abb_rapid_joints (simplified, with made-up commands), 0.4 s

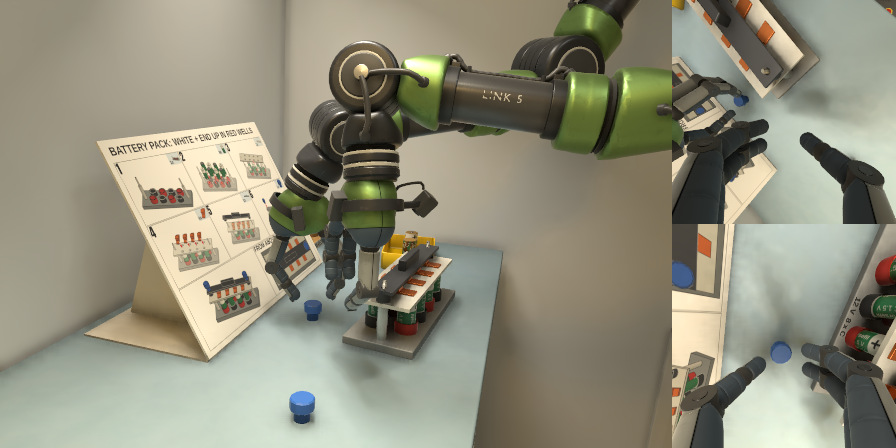R joints -14 30 51 -10 -52 -160, 647 -88 49, -18 0 -98, -98 3 18, 38, tips 0 -28 145, 12 27 147, -12 27 147. L joints -16 24 71 -15 -103 -60, 605 55 113, 13 -38 -92, -26 88 -40, 34, tips 0 26 145, 12 -25 146, -12 -25 147. Torso joints 840. Base. Camera 642 675 348, -3 -97 -25, -100 2 4
T_ROB_R: MoveAbsJ [-14.1,29.6,51.4,-10.2,-52.5,-159.9], v10, fine, tool0;
T_ROB_R: g_MoveTo 38.2;
T_ROB_R: Set_thumb [0.0,-28.4,145.2];
T_ROB_R: Set_index [11.5,27.0,146.8];
T_ROB_R: Set_middle [-11.5,26.7,146.7];
T_ROB_L: MoveAbsJ [-15.7,23.8,71.4,-14.6,-102.7,-59.7], v10, fine, tool0;
T_ROB_L: g_MoveTo 34.0;
T_ROB_L: Set_thumb [0.0,25.9,145.3];
T_ROB_L: Set_index [11.5,-24.8,146.3];
T_ROB_L: Set_middle [-11.5,-25.4,146.5];
Set_torso [839.7];
Set_base [0.0,0.0,0.0];

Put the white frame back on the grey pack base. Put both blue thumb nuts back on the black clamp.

T_ROB_R: MoveAbsJ [-14.1,29.5,51.1,-10.1,-51.6,-160.1], v10, fine, tool0;
T_ROB_R: g_MoveTo 38.4;
T_ROB_R: Set_thumb [0.0,-28.5,145.2];
T_ROB_R: Set_index [11.5,27.3,146.8];
T_ROB_R: Set_middle [-11.5,26.8,146.6];
T_ROB_L: MoveAbsJ [-13.6,25.2,67.2,-0.9,-109.5,-0.8], v150, fine, tool0;
T_ROB_L: g_MoveTo 38.0;
T_ROB_L: Set_thumb [0.0,28.3,145.8];
T_ROB_L: Set_index [11.5,-26.4,146.6];
T_ROB_L: Set_middle [-11.5,-27.2,147.0];
Set_base [0.1,0.0,0.0];
